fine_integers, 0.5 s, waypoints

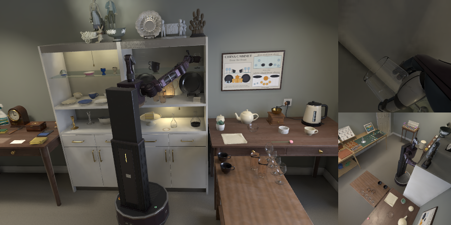R 738 -368 1472, 95 28 -13, 28 -96 -2, 56, tips 13 6 106, 17 78 107, 3 72 106, -10 73 102, -23 74 92. Base. Camera -1574 -1020 1790, 86 37 -35, 37 -93 -6
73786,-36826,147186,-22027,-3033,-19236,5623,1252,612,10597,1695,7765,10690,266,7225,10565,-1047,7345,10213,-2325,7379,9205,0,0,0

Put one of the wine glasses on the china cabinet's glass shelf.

73729,-36993,147000,-22096,-2964,-19298,4081,1266,1929,10593,1631,7177,10792,409,6521,10464,-1046,7409,10211,-2322,7400,9258,2,8,1
